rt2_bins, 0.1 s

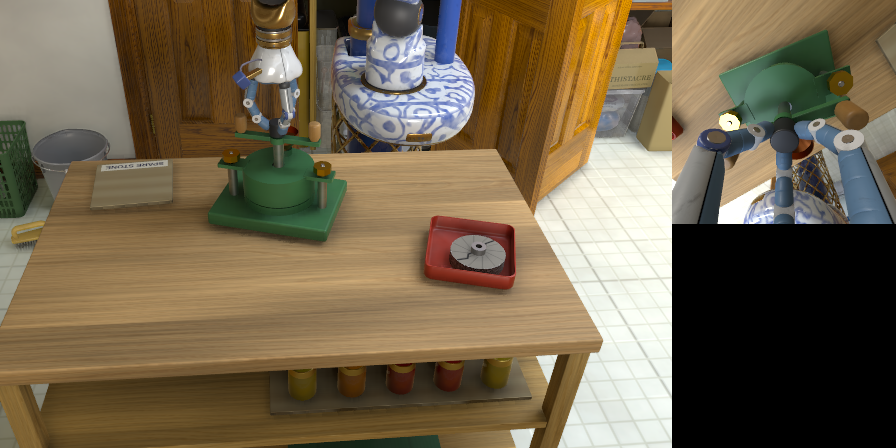R 477 -285 188, 0 1 -100, -93 -37 0, 23, tips 0 -20 146, 17 10 146, -16 10 146. Base. Camera 1572 -288 761, -80 8 -59, 9 100 2

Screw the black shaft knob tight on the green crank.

0 128 128 128 128 128 102 237 128 123 130 134 132 130 122 130 130 128 128 128
